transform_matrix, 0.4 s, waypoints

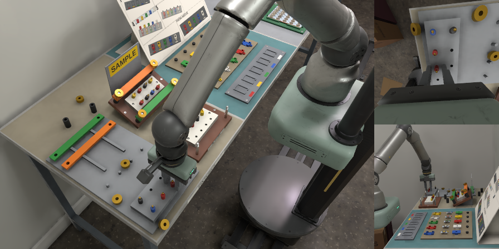R 259 520 40, 0 0 -100, 100 -1 0, 26. Base. Camera 18 841 755, 34 -54 -77, -84 -55 2
matrix: 0.006 1.000 0.002 0.259 1.000 -0.006 -0.003 0.520 -0.003 0.002 -1.000 0.040; gripper: 0.026
base: 0.000 0.000 0.000

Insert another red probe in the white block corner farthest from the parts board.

matrix: 0.007 1.000 0.003 0.259 1.000 -0.007 -0.001 0.520 -0.001 0.003 -1.000 0.039; gripper: 0.009
